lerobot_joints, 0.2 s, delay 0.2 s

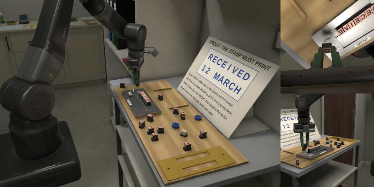R joints -34 41 86 0 53 71, 515 226 83, 0 0 -100, -60 -80 0, 17. Torso joints 485. Base. Camera 108 -727 554, 36 81 -46, 91 -41 0
{"j1.pos": -33.7, "j2.pos": 40.8, "j3.pos": 85.9, "j4.pos": 0.2, "j5.pos": 53.1, "j6.pos": 70.7, "grip.pos": 16, "t1.pos": 484.6, "forward.pos": 0.0, "left.pos": 0.0, "turn_left.pos": 0.0}

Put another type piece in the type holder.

{"j1.pos": -31.4, "j2.pos": 40.7, "j3.pos": 87.0, "j4.pos": 0.2, "j5.pos": 52.2, "j6.pos": 113.4, "grip.pos": 11, "t1.pos": 484.6, "forward.pos": 0.1, "left.pos": 0.0, "turn_left.pos": 0.0}
